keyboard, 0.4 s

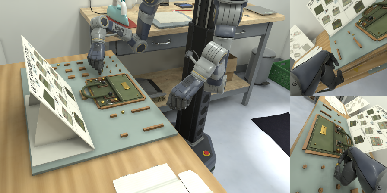R -194 612 1141, 0 100 -1, -3 -1 -100, 1, tips 18 34 106, 18 57 108, 6 45 63, -10 43 56, -22 42 51. L 150 570 793, 1 100 0, 87 -1 49, 6, tips 18 -31 107, 18 -62 108, 7 -44 74, -9 -40 66, -21 -39 60. Base. Camera 640, 2 55 84, 100 -4 0

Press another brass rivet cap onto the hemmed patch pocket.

R> d86 r1 s23 e4 x1
